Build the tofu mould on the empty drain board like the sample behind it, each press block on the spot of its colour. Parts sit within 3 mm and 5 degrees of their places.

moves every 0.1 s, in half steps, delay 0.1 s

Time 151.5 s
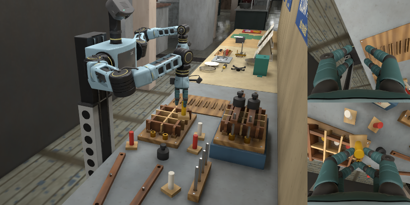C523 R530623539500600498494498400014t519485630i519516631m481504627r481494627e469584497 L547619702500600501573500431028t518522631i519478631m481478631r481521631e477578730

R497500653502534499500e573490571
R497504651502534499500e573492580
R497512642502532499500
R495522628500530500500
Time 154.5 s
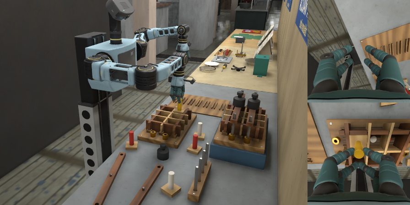C523 R530638583499600498462497408014t519485630i519516631m481504627r481494627e490588520 L547619702500600501573500431028t518522631i519478631m481478631r481521631e477579730

R497514497
R497514499
R497514499
R497514499
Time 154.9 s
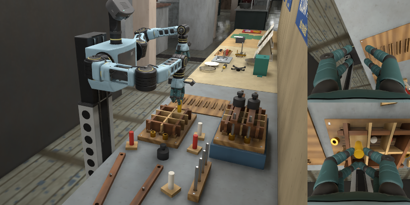C523 R530641583498600498462497408014t519485630i519516631m481504627r481494627e489589520 L547619702500600501573500431028t518522631i519478631m481478631r481521631e477579730

R497514499
R497514499
R497514499
R497514499
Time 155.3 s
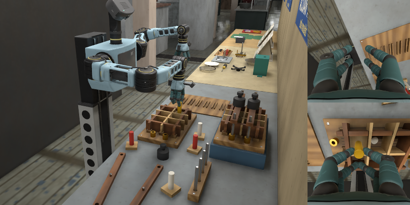C523 R530643583498600498462497408014t519485630i519516631m481504627r481494627e489590520 L547619702500600501573500431028t518522631i519478631m481478631r481521631e477579730

R497514499
R497514499
R497514499
R496514500
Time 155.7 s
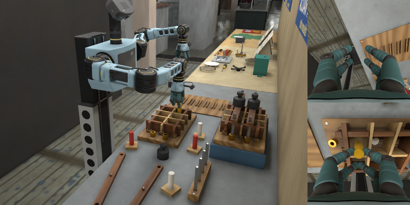C523 R530646583498600498462497408014t519485630i519516631m481504627r481494627e489591520 L547619702500600501573500431028t518522631i519478631m481478631r481521631e477579730

R496514500
R497514499
R497514499
R497514499
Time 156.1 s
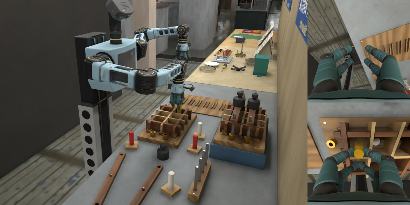C523 R530648583498600498462497408014t519485630i519516631m481504627r481494627e489592520 L547619702500600501573500431028t518522631i519478631m481478631r481521631e477579730

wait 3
Rt500517493i501471484m500482489r500518489
Rt500506498i500489496m500494497r500507497
Rt500499500i500501500m500501500r500499500
Rt500497500i500503500m500503500r500497500
Rt500495500i500505500m500504500r500495500
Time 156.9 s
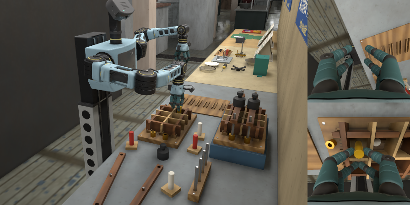C523 R530650583499600498462497408017t519484630i519517631m481505627r481493628e489593520 L547619702500600501573500431028t518522631i519478631m481478631r481521631e477579730

Rt500488500i500511500m500516502r500486502
Rt500490501i500509500m500517503r500485503
Rt500495501i500505500m500515503r500487503
Rm500509502r500492502
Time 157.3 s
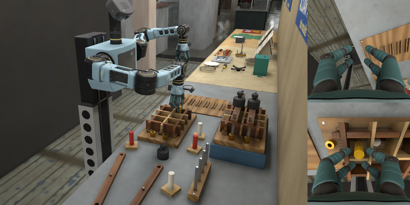C523 R530650583499600498462497408036t519474631i519526631m481517629r481482629e489593520 L547619702500600501573500431028t518522631i519478631m481478631r481521631e477579730

Rm500505501r500495501
R497498499
R497488499
R498474496m500501500
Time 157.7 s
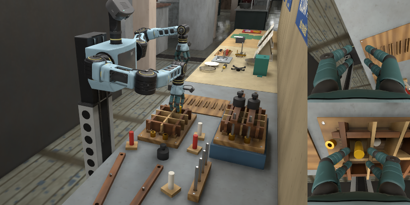C523 R530650583499600498462497408038t519473631i519527631m481526631r481475631e489593520 L547619702500600501573500431028t518522631i519478631m481478631r481521631e477579730

R499456487r500499500
R504444472500502500500
R508442442500504500500
R515450411500506500500
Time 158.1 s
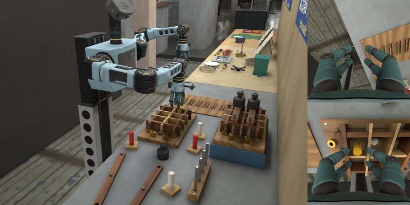C523 R530644581499600498462497408038t519473631i519527631m481527631r481473631e489590519 L547619702500600501573500431028t518522631i519478631m481478631r481521631e477579730

R518466384500508500500
R521480370499510498500
R522490363499510498500
R523496360501512497500
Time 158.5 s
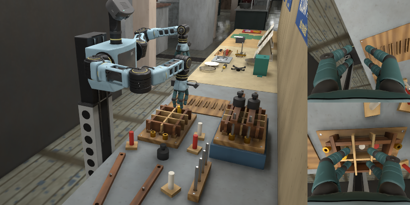C523 R533638566499600498458498409038t519473631i519527631m481527631r481473631e483588510 L547619702500600501573500431028t518522631i519478631m481478631r481521631e477579730

R524498357502512499500
R524500357502512499500
R523502358500510500500
R522506361499510498500
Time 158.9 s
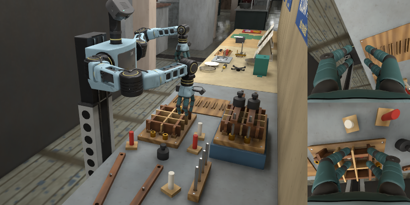C523 R538638544499600499452499412038t519473631i519527631m481527631r481473631e475588501 L547619702500600501573500431028t518522631i519478631m481478631r481521631e477579730

R520514372499510498500
R517524391499508498500
R510536422499506498500
R505544450
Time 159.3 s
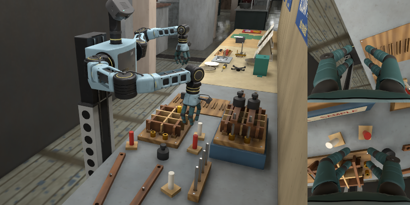C523 R541639525499600500448500414038t519473631i519527631m481527631r481473631e470588497 L547619702500600501573500431028t518522631i519478631m481478631r481521631e477579730

R503542475
R500534489
R498522496
R497510499
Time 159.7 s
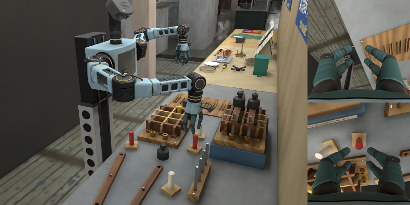C523 R543646517500600500447500415038t519473631i519527631m481527631r481473631e469591497 L547619702500600501573500431028t518522631i519478631m481478631r481521631e477579730

hold
hold
hold
R499508498
R499518498
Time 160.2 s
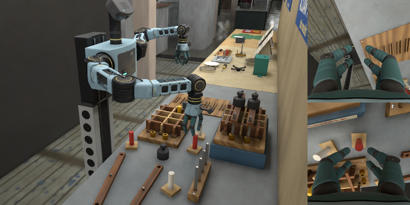C523 R543647517500600499447500415038t519473631i519527631m481527631r481473631e469591497 L547619702500600501573500431028t518522631i519478631m481478631r481521631e477579730

R498532496
R497540499
R497538499
R497530499
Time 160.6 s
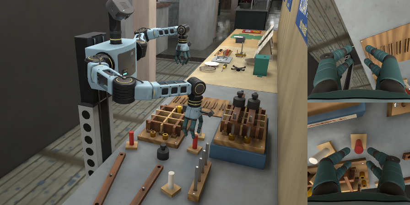C523 R543652517500600499447499415038t519473631i519527631m481527631r481473631e469593497 L547619702500600501573500431028t518522631i519478631m481478631r481521631e477579730

R497518499
hold
hold
hold
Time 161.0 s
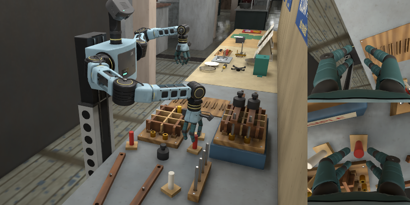C523 R543655517500600499447500415038t519473631i519527631m481527631r481473631e469595497 L547619702500600501573500431028t518522631i519478631m481478631r481521631e477579730

hold
Rt500512500i500488500m500489500r500512500
hold
Rt500513500i500488500m500488500r500512500
Rt500506500i500495500r500505500
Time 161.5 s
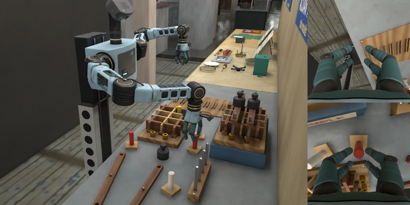C523 R543656517500600499447500415022t519482631i519520631m481520631r481480631e469595497 L547619702500600501573500431028t518522631i519478631m481478631r481521631e477579730

Rt500500499i500500499r500505500
Rt500502499i500497499m500498500r500502500
Rt500512495i500483493m500488494r500514494
Rt500522491i500470486m500475487r500525486
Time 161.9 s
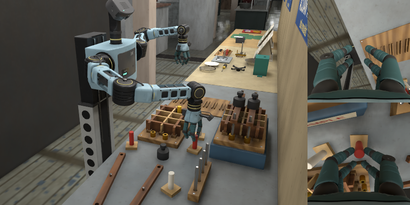C523 R543656517500600499447500415019t519484632i519519631m481513631r481487631e469595497 L547619702500600501573500431028t518522631i519478631m481478631r481521631e477579730

Rt500527485i500461477m500468479r500532478
Rt500526486m500474483r500525482
R497492499t499524487i500462477m500476483r500524483
R497480499t499523488i500463478m500476484r500524484
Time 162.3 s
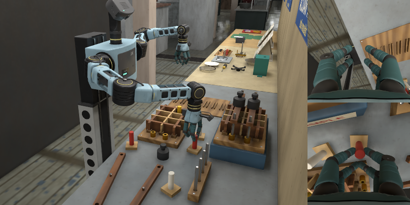C523 R543656517500600499447500415014t519487630i519518631m481505627r481495627e469595497 L547619702500600501573500431028t518522631i519478631m481478631r481521631e477579730

R496454502m500477484
R495424509
R490398524
R481384543501498502500
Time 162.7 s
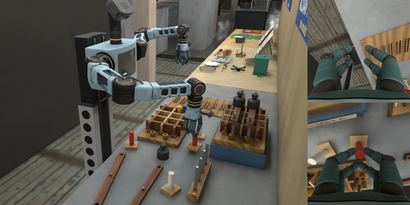C523 R543650517500600499447500415014t518487631i519518631m481505627r481495628e468593497 L547619702500600501573500431028t518522631i519478631m481478631r481521631e477579730

R470386569501496502500
R461400592501494502500e509456507
R454422613501492502500
R449444626501492502500
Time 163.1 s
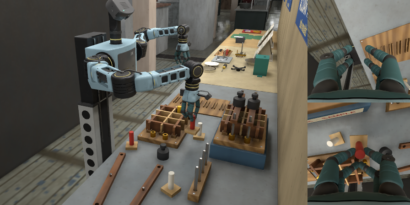C523 R540634524500600500447500415014t518487631i519518631m481505627r481495628e469586497 L547619702500600501573500431028t518522631i519478631m481478631r481521631e477579730

R446464634499492503500
R444480639499492503500
R442488641501490502500
R442494641501490502500
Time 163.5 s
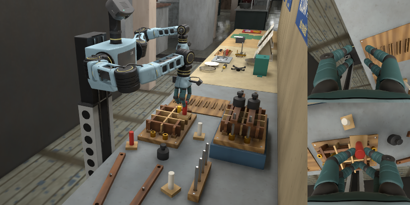C523 R532625546500600498452499412014t518487631i519518631m481505627r481495628e473582500 L547619702500600501573500431028t518522631i519478631m481478631r481521631e477579730

R442498641500490500500
R441500642501492502500
R443506637501492502500
R447512627501492502500
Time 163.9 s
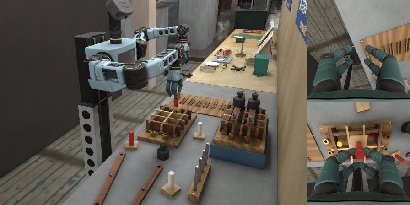C523 R523625569500600498456498410014t518487631i519518631m481505627r481495628e481581507 L547619702500600501573500431028t518522631i519478631m481478631r481521631e477579730

R457524603
R466538575502496499500
R478544546502496499500
R486540523
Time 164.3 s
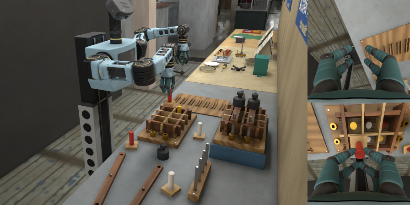C523 R516628586499600497459497409014t518487631i519518631m481505627r481495628e488582517 L547619703500600501573500431028t518522631i519478631m481478631r481521631e477579730

R492528508
hold
Rt501522489i499463478m500477485
R497502499i499463478
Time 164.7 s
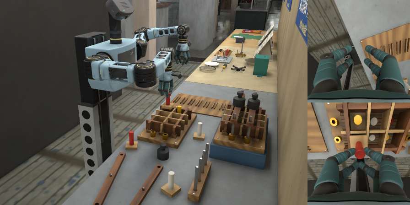C523 R515633589499600498461498408014t518487631i519518631m481505627r481495628e489584519 L547619702500600501573500431028t518522631i519478631m481478631r481521631e477579730

Ri499463478
Ri499463478
Ri499463478
Ri499463478
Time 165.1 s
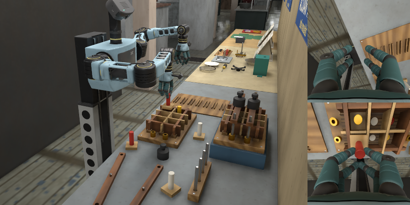C523 R515634589499600498461498408014t519487631i519518631m481505627r481495628e489584519 L547619702500600501573500431028t518522631i519478631m481478631r481521631e477579730

Ri499463478
Ri499463478r500523484
Ri499463478
R498500501i499463478
R500502500499498503500i499463478
R500504500497496503500i499463477
R500504500i499463477
R498506501i499463477
R497506499i499463477
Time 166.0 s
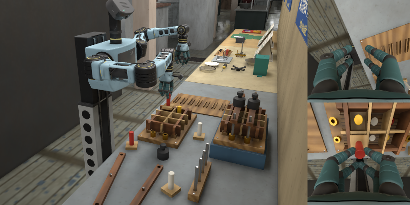C523 R515634590498600497462497408014t519487631i519518631m481505627r481495628e490584520 L547619702500600501573500431028t518522631i519478631m481478631r481521631e477579730

R497508499
R497510499
R497512499
R497514499
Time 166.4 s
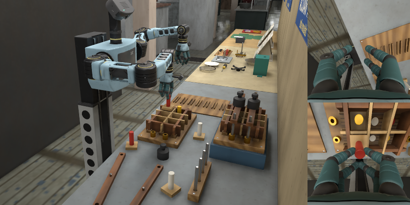C523 R515635590498600497462496407014t519487631i519518631m481505627r481495628e490585520 L547619702500600501573500431028t518522631i519478631m481478631r481521631e477579730

R497514499
R497514499
R497514499
R497514499
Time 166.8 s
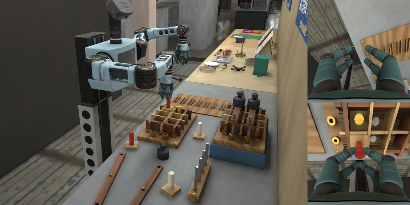C523 R516638590498600497462496407014t519487631i519518631m481505627r481495628e490586520 L547619702500600501573500431028t518522631i519478631m481478631r481521631e477579730

R497514499
R497514499
R497514499
R497514497
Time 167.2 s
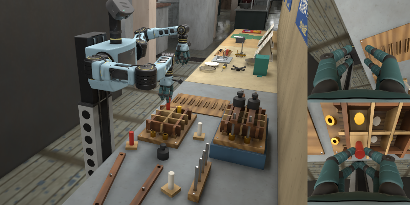C523 R516640590498600497462496407014t519487631i519518631m481505627r481495628e490587520 L547619702500600501573500431028t518522631i519478631m481478631r481521631e477579730

R497514497
R497514499
R497514499
R497514499
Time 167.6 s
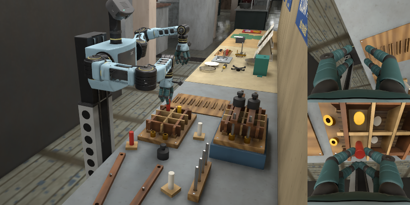C523 R515643590498600497462496407014t519487631i519518631m481505627r481495628e490588520 L547619702500600501573500431028t518522631i519478631m481478631r481521631e477579730

R497514499
R497514499
R497514499
R497514499
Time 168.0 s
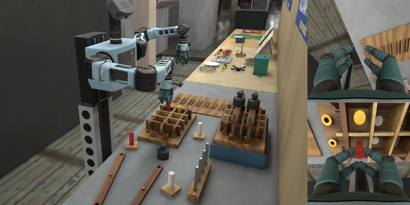C523 R516645590498600497462496407014t519487631i519518631m481505627r481495628e489589520 L547619702500600501573500431028t518522631i519478631m481478631r481521631e477579730

R497514499
R497514499
R497514499
R497516499
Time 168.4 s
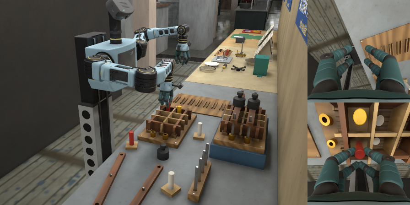C523 R515648590498600497462496407014t519487631i519518631m481505627r481495628e489591520 L547619702500600501573500431028t518522631i519478631m481478631r481521631e477579730

R497512499
R497508499
hold
hold
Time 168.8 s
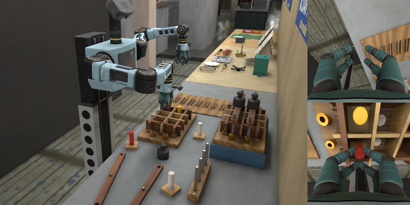C523 R516650590498600497462496407014t519487631i519518631m481505627r481495628e489592520 L547619702500600501573500431028t518522631i519478631m481478631r481521631e477579730

Rt499517493i500470484m500482489r500518489
Rt500506498i500489496m500494497r500507497
Rt500499500i500501500m500501500r500499500
Rt500497500i500503500m500503500r500497500
Rt500495500i500504500m500504500r500495500
Rt500487500i500512500m500515502r500484502
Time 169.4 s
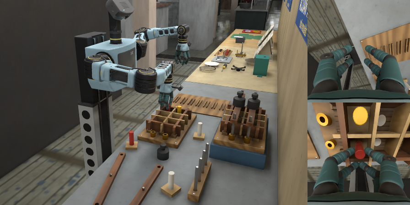C523 R516650590498600497462496407019t519485631i519520631m481507628r481493628e489592520 L547619702500600501573500431028t518522631i519478631m481478631r481521631e477579730

Ri500510500m500516503r500483503
Rt500493500i500504499m500514502r500486502
Rm500509501r500492501
Ri500498500m500505501
